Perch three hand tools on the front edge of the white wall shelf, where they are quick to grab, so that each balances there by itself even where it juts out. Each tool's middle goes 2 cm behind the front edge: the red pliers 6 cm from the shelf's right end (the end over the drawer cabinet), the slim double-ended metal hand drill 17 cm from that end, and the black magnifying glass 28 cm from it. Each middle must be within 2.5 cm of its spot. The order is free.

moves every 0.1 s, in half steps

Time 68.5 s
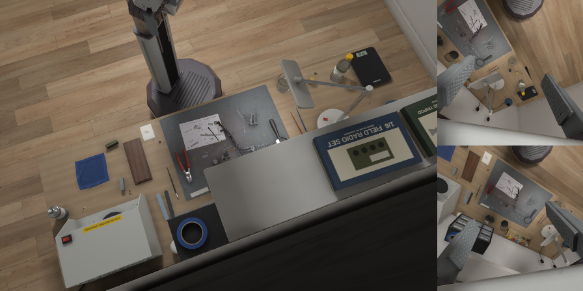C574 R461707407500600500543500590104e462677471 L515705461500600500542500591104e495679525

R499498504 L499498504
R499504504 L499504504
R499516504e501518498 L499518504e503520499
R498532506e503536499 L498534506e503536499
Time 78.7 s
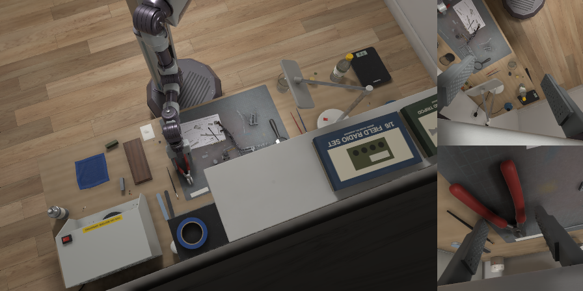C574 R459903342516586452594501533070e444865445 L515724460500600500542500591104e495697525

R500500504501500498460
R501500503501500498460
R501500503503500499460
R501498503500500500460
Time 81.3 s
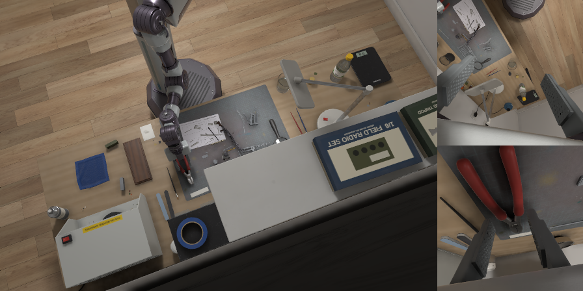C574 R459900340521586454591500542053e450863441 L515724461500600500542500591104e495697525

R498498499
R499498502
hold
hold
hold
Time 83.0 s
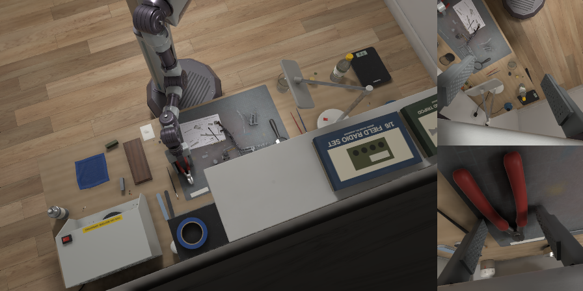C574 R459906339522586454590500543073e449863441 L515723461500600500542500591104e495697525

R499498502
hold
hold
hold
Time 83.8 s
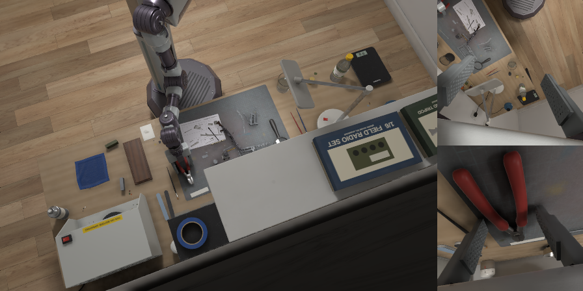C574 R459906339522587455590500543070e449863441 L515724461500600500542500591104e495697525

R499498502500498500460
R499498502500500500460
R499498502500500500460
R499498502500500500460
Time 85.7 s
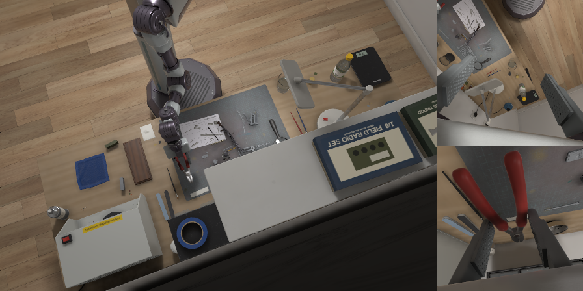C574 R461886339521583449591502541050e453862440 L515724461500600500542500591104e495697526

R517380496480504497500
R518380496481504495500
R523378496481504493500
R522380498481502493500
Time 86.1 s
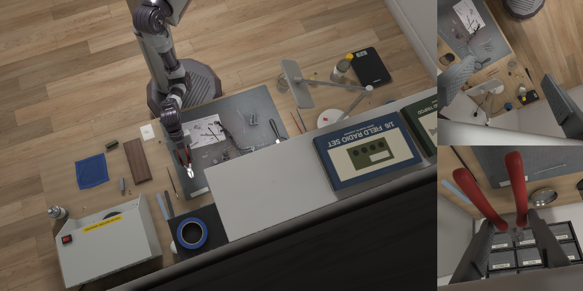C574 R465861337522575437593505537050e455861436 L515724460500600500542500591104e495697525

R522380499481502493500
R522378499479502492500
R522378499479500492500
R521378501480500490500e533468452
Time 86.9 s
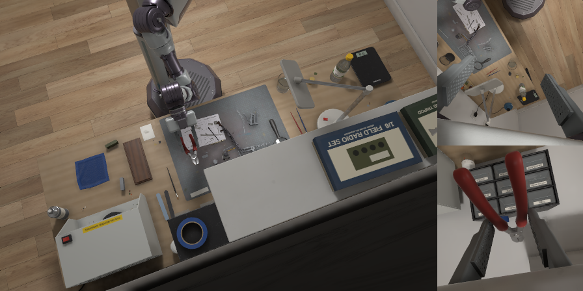C574 R475811337528552419594504535050e465847416 L515724460500600500542500591104e495697525

R523380500480498490500
R524378498482498491500
R527380495484496492500
R529382490486496493500e528426448
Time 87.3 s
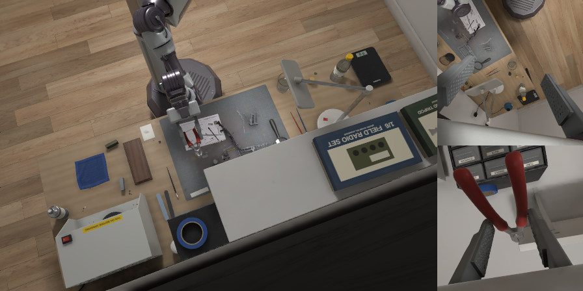C574 R480786336532540414593503536050e470834403 L515724460500600500542500591104e495697526

R533386480489496494500e523418449
R536392473493498495500e515414448
R540402462501498498500
R544412450508496501500
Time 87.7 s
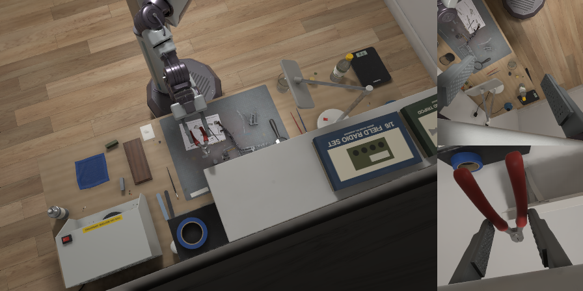C574 R488764329534536413593502537050e473815392 L515724461500600500542500591104e495697526

R550426442518496504500
R553440439523498507500
R548458441528500510500
R540476449534502513500
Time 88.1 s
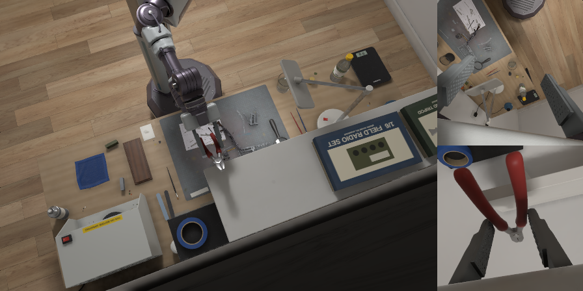C574 R498751315532552421592500538050e473791383 L515724460500600500542500591104e495697526

R531494462536502513500
R524506475534502513500
R518518485532502512500
R512524492532504512500
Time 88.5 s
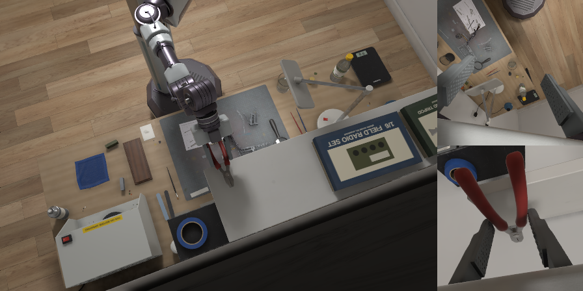C574 R504753308525574437593500536050e471771382 L515724460500600500542500591104e495697526

R508526496528504510500
R505526498522502508500
R504520501517500506500
R501512503511500504500
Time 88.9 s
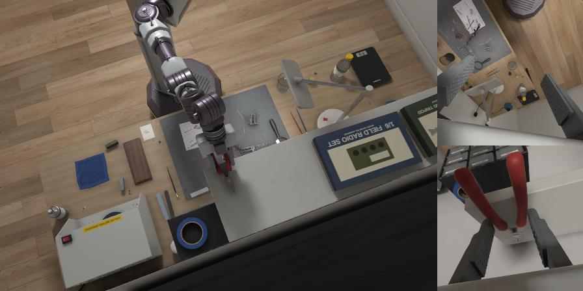C574 R505758306518585451594500534050e469760383 L515724460500600500542500591104e495697526

R500504504
R500500506
R500498506500500500500
hold
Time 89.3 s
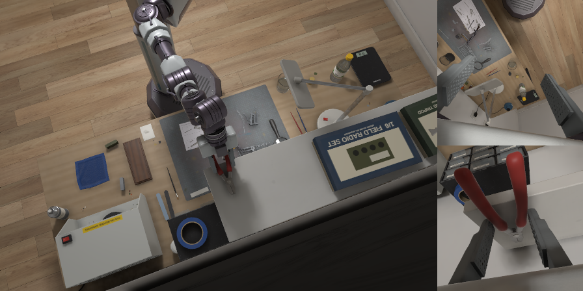C574 R505759306517587453594500534050e469759383 L515724460500600500542500591104e495697526

hold
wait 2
R497496507
R497496509
hold
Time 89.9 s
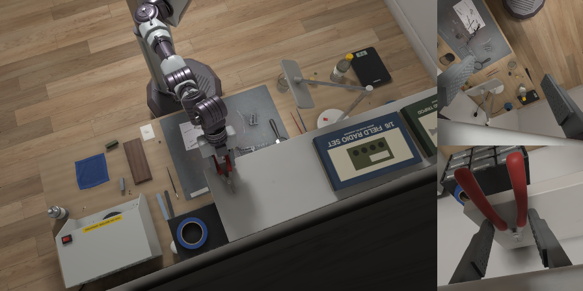C574 R505759306517587453594500534050e469759383 L515724460500600500542500591104e495697526

hold
hold
R498498506
R498502506
R499506504
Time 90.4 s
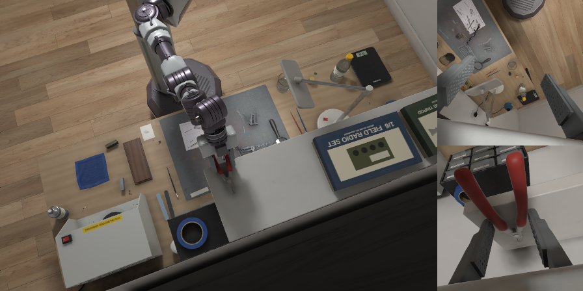C574 R505760306517587453594500534050e469759383 L515724460500600500542500591104e495697526

R499506504
R499506504
R498506506
R498506506
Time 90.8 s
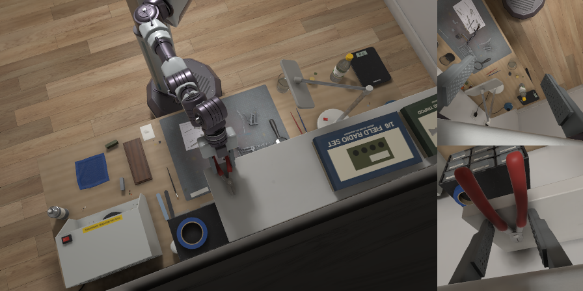C574 R505762306518586453594500534050e469762382 L515724460500600500542500591104e495697526

R498496506
hold
hold
hold
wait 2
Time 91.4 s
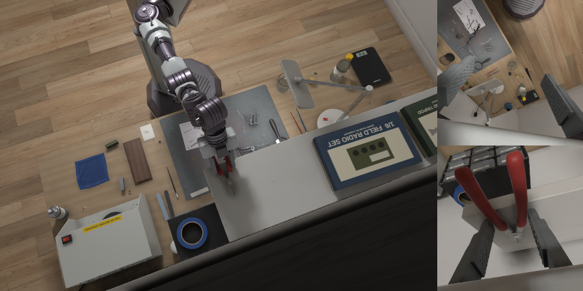C574 R505762306517587453594500534050e469761382 L515724460500600500542500591104e495697526

R498498506500500500514
hold
hold
hold
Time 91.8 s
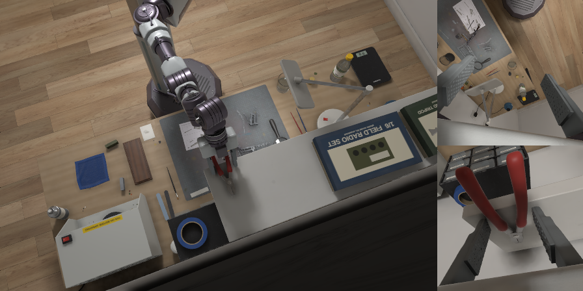C574 R505762306517587453594500534064e469761382 L515723461500600500542500591104e495697526

R498498506
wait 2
R498496506
R498494506498500499500
R500486504493500497500
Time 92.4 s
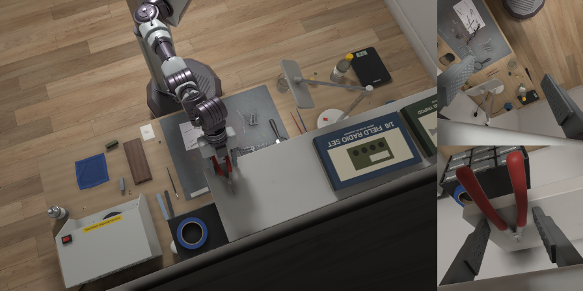C574 R505761306517586453594500534064e469761382 L515724460500600500542500591104e495697526

R500480504487500495500
R498470506481500493500
R496462511476500491500
R493460519471500491500
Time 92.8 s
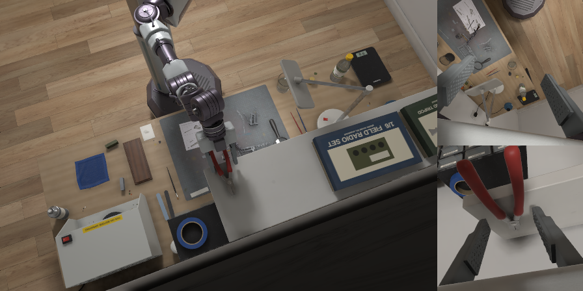C574 R505755307521579442594500534064e470768382 L515724460500600500542500591104e495697526

R490462526467500490500
R489466530468500488500
R487472536468500488500
R484476543468500488500
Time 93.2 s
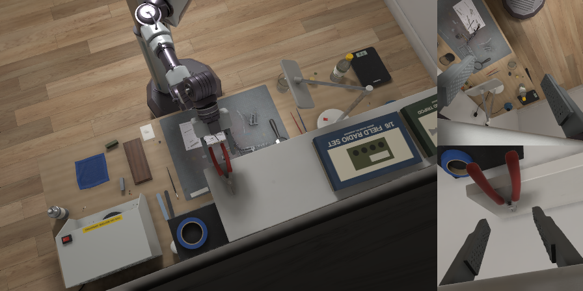C574 R503749312527561425594500534064e472781382 L515723461500600500542500591104e495697526

R483478547470500489500
R483480547472500490500
R483480545474500490500
R486482537478500492500
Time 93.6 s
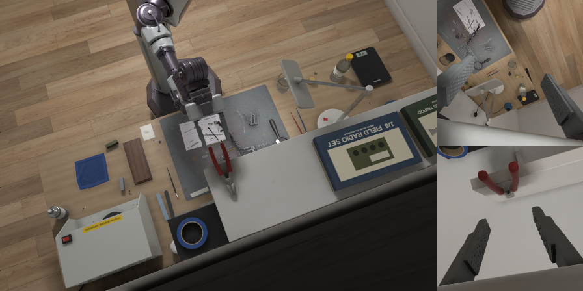C574 R500745322531541414594500534064e472793383 L515724461500600500542500591104e495697526

R491486531483500494500
R492490522489500496500
R494492515493500497500
R497496509
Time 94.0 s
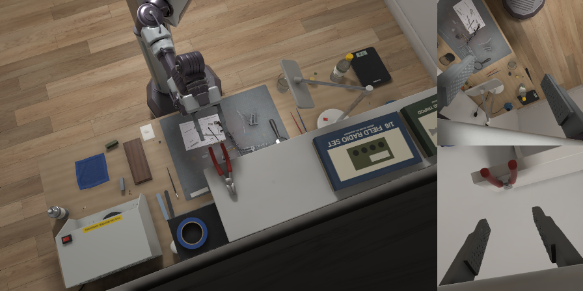C574 R498743326532531411594500534064e471798384 L515724461500600500542500591104e495697526

hold
hold
R499496504
hold
R497500507497500501460
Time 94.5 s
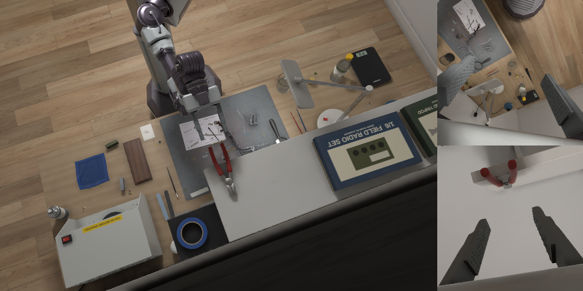C574 R498743327532531411594500534064e471798384 L515724460500600500542500591104e495697526

R496512516491498501460
R497526526486498503460
R497548537481496506465
R499566542478494507500
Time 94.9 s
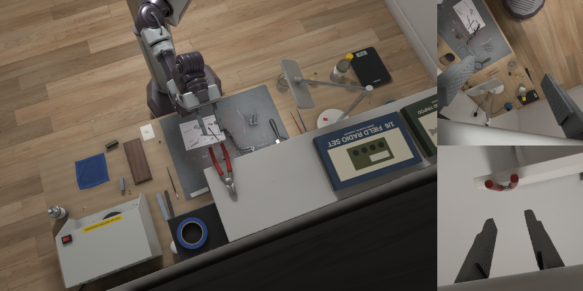C574 R498749331533523409593506535038e468808386 L515723461500600500542500591104e495697526

R504584540478492509500e450618537
R506596534481490512500
R508600529484490513500
R511606528487488517500
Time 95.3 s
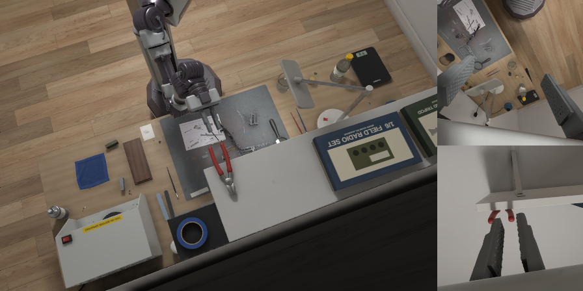C574 R499768338538513408590518540020e456832394 L515724461500600500542500591104e495697526

R511606523489486517500
R510606519494486517500
R511608517496484518500
R512610515499480519500e358494498
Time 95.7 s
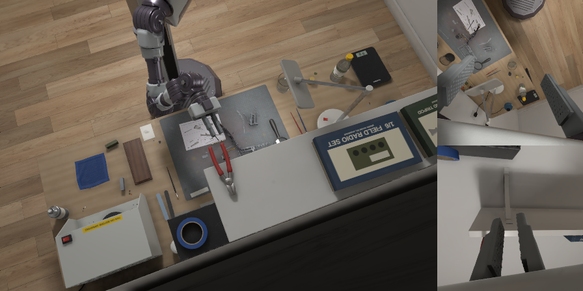C574 R502791342546513412582532547020e431843400 L515724461500600500542500591104e495697526

R510614514501476520500e379496515
R508610514503476520500e417508529
R507614515507474522500e426498521
R504608517509474522500e430478506
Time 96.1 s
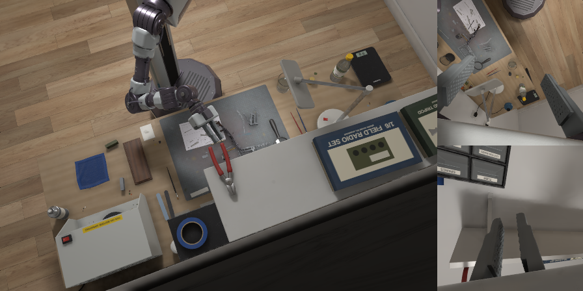C574 R504815344558523422567542562020e410843404 L515724461500600500542500591104e495697525

R499604519511472523500e435468497
R495596519513472522500e447466493
R490592520515472523500e457464488
R490586522515474523500e465464485
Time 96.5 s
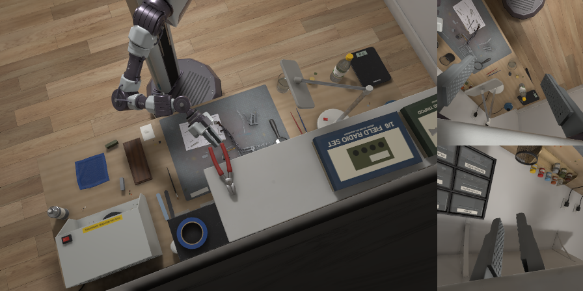C574 R503837348567539437545545577020e398837404 L515724460500600500542500591104e495697525

R487582523515474523500
R486578525517474523500
R484576526517474523500
R483572528518474522500
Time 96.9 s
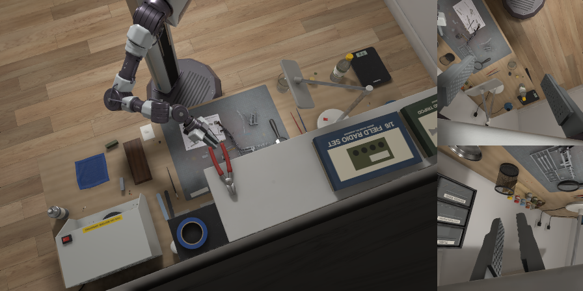C574 R501854352569557456522541588020e393830400 L515724461500600500542500591104e495697526

R480570531519474522500
R478566530519476522500
R477566532520476520500
R477564534520476520500
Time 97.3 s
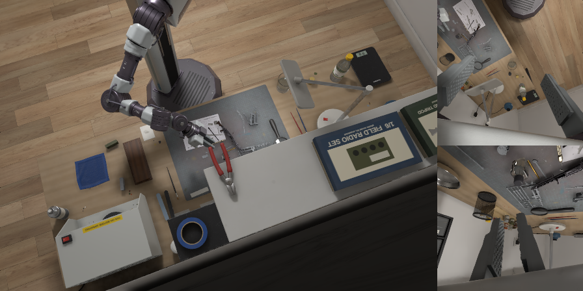C574 R496870358565572478500529596020e393824396 L515724461500600500542500591104e495697526

R479562535518476520500
R479562535518474520500
R483560534519476518500
R486556533519478518500
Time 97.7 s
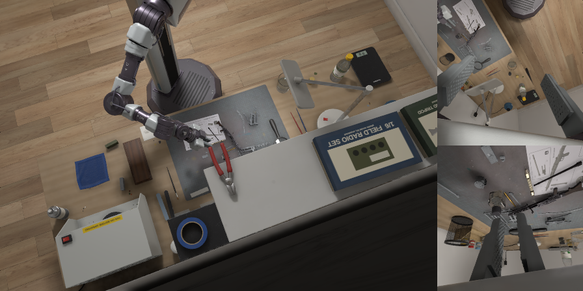C574 R492883365556583500479514597020e398820391 L515724461500600500542500591104e495697526

R491550529516482514500
R495540524511486511500
R499530521508488507500
R498518516506492507500
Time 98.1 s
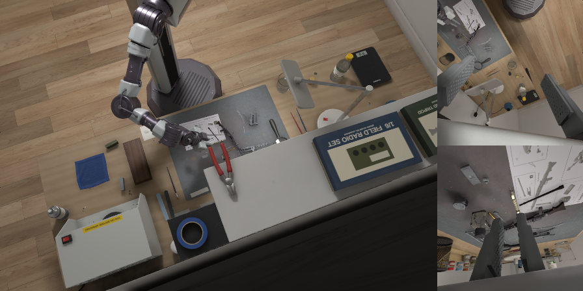C574 R492893370549586515467502595020e405821389 L515724460500600500542500591104e495697526

R499508508
hold
R499498504500500500500
hold
R500502504
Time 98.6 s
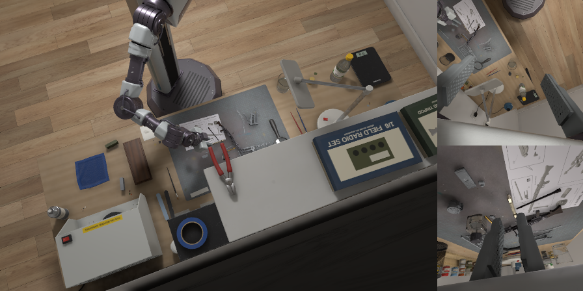C574 R492894371547587517466500594020e407822388 L515724461500600500542500591104e495697526

R506514507500502500500
R513528511
R519540513501502498500
R520546516
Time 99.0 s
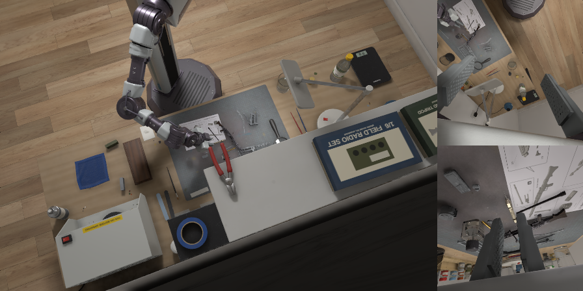C574 R494900373547587517467500594020e409826390 L515724461500600500542500591104e495697526

R515540512
R510526508
R505512504
hold
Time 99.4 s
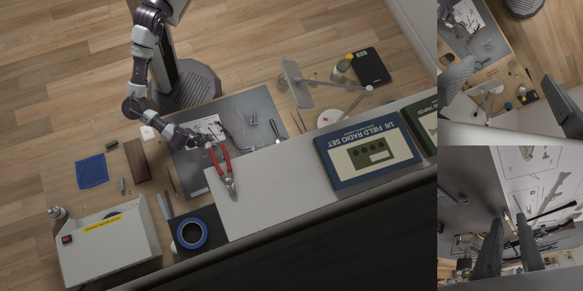C574 R497907374548586517467500594020e412830392 L515724460500600500542500591104e495697526

hold
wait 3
R498496499
R499496497
hold
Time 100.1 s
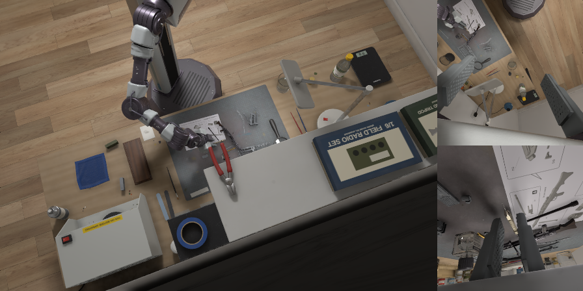C574 R497906373548586517467500594020e413830391 L515724461500600500542500591104e495697526

hold
hold
R499500504
R499502504
R499504504
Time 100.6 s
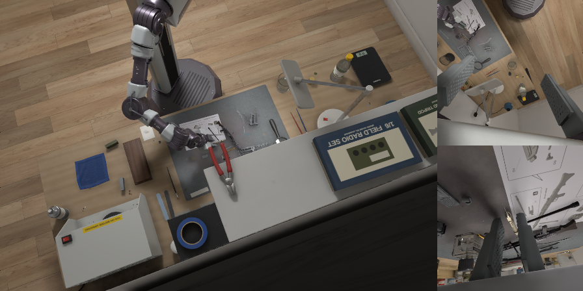C574 R497907374548586517467500594020e413830392 L515724461500600500542500591104e495697526

R500504504499502502500
R500506506
R499498502500500500500
hold
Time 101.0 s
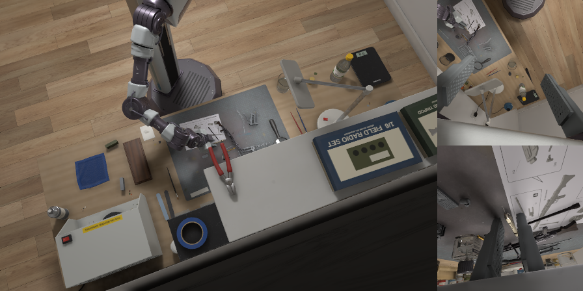C574 R497908374547587516468500595020e413830392 L515724461500600500542500591104e495697526

R499498502
hold
hold
hold
R499498504498500499480
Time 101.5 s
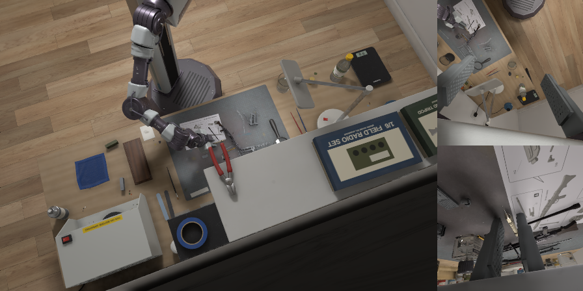C574 R497908374547587516468500595020e413830392 L515724461500600500542500591104e495697526

R500500504
R501502503
hold
hold
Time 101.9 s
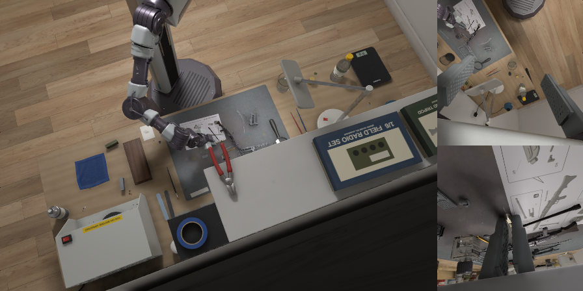C574 R497908374547587516468500595008e413830392 L515723461500600500542500591104e495697526

hold
R499480502
R502458501
R507430498497504497500
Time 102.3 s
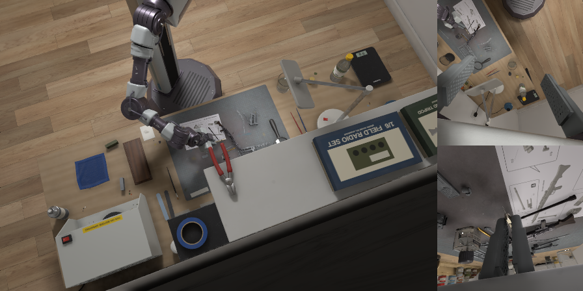C574 R498903373548587515468501595007e412829391 L515724460500600500542500591104e495697526

R513414494492508493500
R523412489484514486500
R534416483480518480500
R542416479477522476500
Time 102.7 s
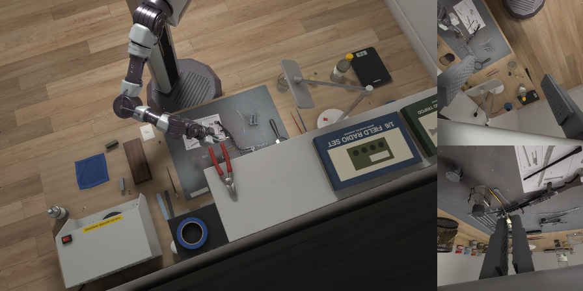C574 R503885370558582499480515597007e405824390 L515723461500600500542500591104e495697526

R543418477479522477500
R544418480479522475500
R544418480479522475500
R542418479479524475500
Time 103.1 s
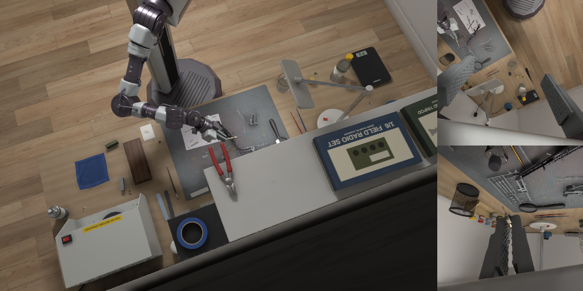C574 R512868365569569477500532595007e403826392 L515724460500600500542500591104e495697526

R540412479479524475500e513532518
R537410480479524475500
R537410482481524476500
R535404481481526476500
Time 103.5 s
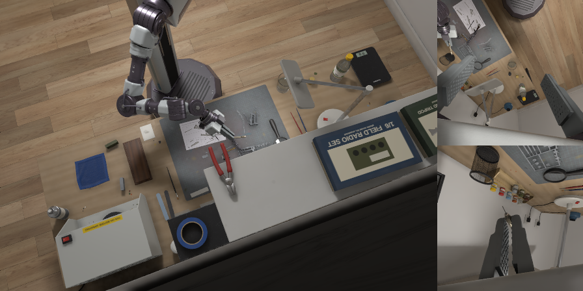C574 R521849360573552456523543587007e407832395 L515724461500600500542500591104e495697526

R533398480483526477500
R530394481484526479500
R528388483487528478500
R523382483489528479500
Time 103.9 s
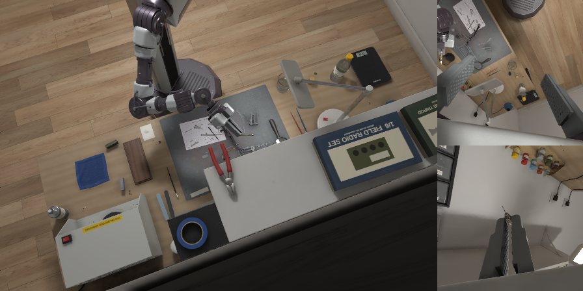C574 R527826356569534436547546576007e418837396 L515724460500600500542500591104e495697526

R522382482491528479500e580502491
R517382483494526483500e585492485
R513380481496526482500e587474483
R510378480499526485500e595470484
